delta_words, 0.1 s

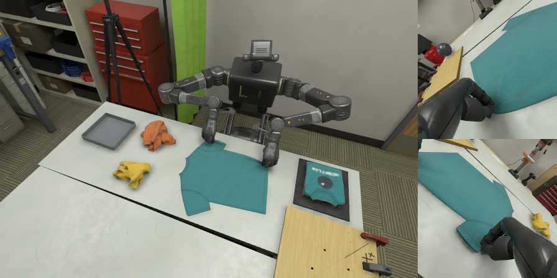R 42 1010 929, 0 100 0, -25 0 -97, 0, tips 15 41 125, 22 51 126, 5 51 125, -12 47 122, -28 49 109. L 317 1010 771, 0 100 -1, 25 1 97, 0, tips 16 -40 125, 22 -51 126, 5 -50 126, -12 -47 122, -27 -49 109. Base. Camera 1026, 2 73 68, 100 -2 0

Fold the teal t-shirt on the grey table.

R left 1 up 8 near 4 tipaway 1t505532484i497481492m500492496r500501500l500500500 L near 1 tipaway 1t504467483i497518492m500509495r500499500l500500500
